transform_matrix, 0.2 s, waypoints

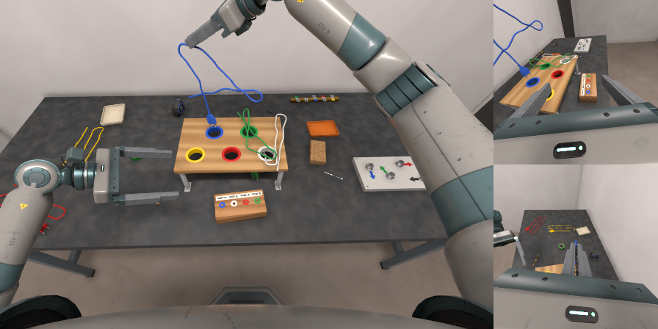R 716 142 465, 22 80 -56, 96 -26 0, 4. L 451 207 246, 28 -87 -41, -95 -31 0, 128. Base. Head 0 54. Camera 128 2 743, 58 0 -82, 0 -100 0
right matrix: 0.147 0.965 0.217 0.716 0.541 -0.262 0.799 0.142 0.828 0.000 -0.560 0.465; gripper: 0.004
left matrix: 0.125 -0.950 0.285 0.451 -0.387 -0.311 -0.868 0.207 0.913 -0.002 -0.407 0.246; gripper: 0.128
base: 0.000 0.000 0.000
head: 0.000 0.950

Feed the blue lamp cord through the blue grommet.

right matrix: 0.146 0.964 0.220 0.717 0.533 -0.264 0.804 0.143 0.834 0.000 -0.552 0.466; gripper: 0.000
left matrix: 0.122 -0.950 0.287 0.451 -0.384 -0.312 -0.869 0.207 0.915 -0.004 -0.403 0.246
base: 0.000 0.001 0.000
head: 0.000 0.948
